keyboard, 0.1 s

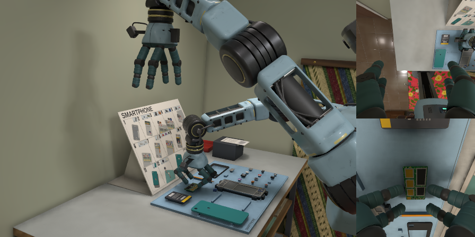R 84 478 1158, 8 99 15, -88 0 48, 35, tips 19 -25 110, 19 25 110, -19 25 110, -19 -25 110. L -43 87 841, 0 100 0, 48 0 88, 112, tips 19 66 131, 19 -66 131, -19 -66 131, -19 66 131. Base. Camera 497, 1 21 98, 100 -5 0

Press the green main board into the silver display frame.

R> f1
